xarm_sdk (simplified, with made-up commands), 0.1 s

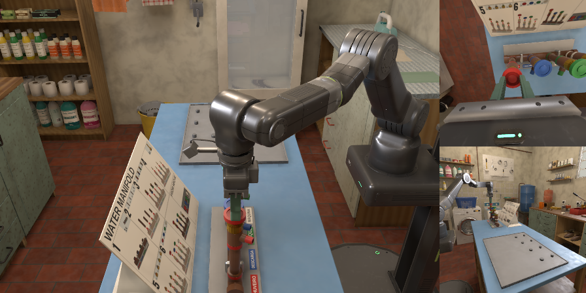R 591 457 256, 1 0 -100, 0 -100 0, 30. Base. Camera 602 1077 791, 2 -85 -52, -100 -1 -3
arm.set_servo_cartesian([591.0, 456.8, 256.2, -179.8, -0.4, 0.3])
arm.set_gripper_position(230)
base.move(0.0, 0.0, 0.0)

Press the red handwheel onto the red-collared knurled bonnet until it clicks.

arm.set_servo_cartesian([591.0, 457.8, 257.6, -179.9, -0.1, 0.3])
